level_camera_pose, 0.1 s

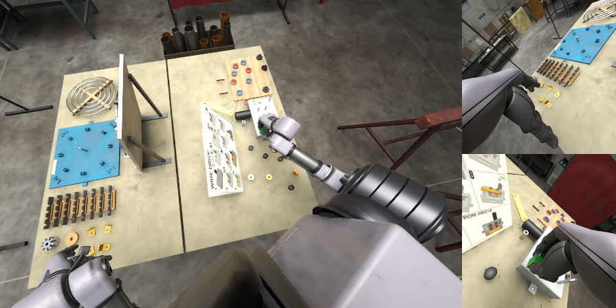R 161 715 367, -1 100 0, -35 0 94, 13, tips 15 31 124, 21 59 126, 5 59 125, -12 43 56, -28 39 51. L -441 554 -147, 0 100 0, 99 0 -17, 96, tips 15 12 123, 26 -105 124, 5 -106 125, -16 -106 122, -40 -102 103. Base. Camera 842, 0 95 32, 100 0 0
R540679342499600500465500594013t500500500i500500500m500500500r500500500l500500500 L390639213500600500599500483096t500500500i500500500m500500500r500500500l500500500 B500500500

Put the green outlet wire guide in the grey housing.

R540678344499600500475500597000t506534485i498480491m500484492l500501500
